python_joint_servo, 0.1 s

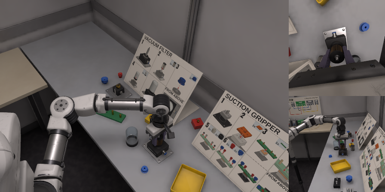R joints -79 104 87 97 -105 -91 -133, 697 249 77, 0 -1 -100, -91 -41 0, 38. Torso joints 532. Camera 447 -354 1010, 20 67 -71, 96 -28 1
arm.servo_j([-1.370, 1.816, 1.514, 1.686, -1.832, -1.589, -2.315])
arm.gripper.move(0.038)
torso.move(0.532)

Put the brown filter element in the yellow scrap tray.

arm.servo_j([-1.370, 1.822, 1.506, 1.681, -1.838, -1.598, -2.305])
arm.gripper.move(0.030)
